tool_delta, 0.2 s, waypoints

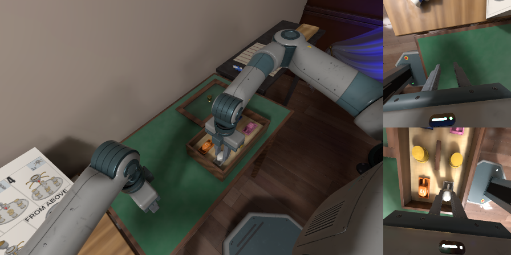R 72 634 361, 0 100 0, 72 0 -69, 25. L -169 571 170, 0 100 0, -72 0 69, 42. Base. Camera 702, -6 78 62, 100 7 0

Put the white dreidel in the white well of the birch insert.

R500500509500500500475 L500500500500500500500 B500500500
